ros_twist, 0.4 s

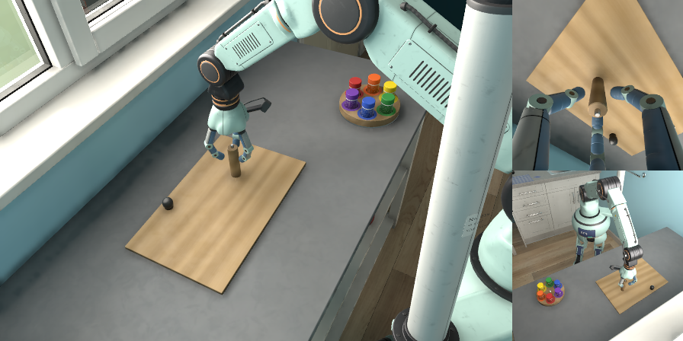R 490 350 91, 1 0 -100, -87 49 0, 43, tips 0 -30 146, 26 15 147, -26 15 147. Base. Camera -308 482 854, 68 -16 -72, -29 -96 -6

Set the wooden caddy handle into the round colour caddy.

twist: {linear: {x: 0.001, y: 0.000, z: -0.013}, angular: {x: 0.00, y: 0.00, z: 0.00}}
gripper: {position: 0.042}
thumb: {thumb_x: 0.000, thumb_y: 0.003, thumb_z: -0.001}
index: {index_x: -0.003, index_y: -0.002, index_z: 0.000}
middle: {middle_x: 0.006, middle_y: -0.004, middle_z: 0.000}
cmd_vel: {linear: {x: 0.000, y: 0.000}, angular: {z: 0.000}}
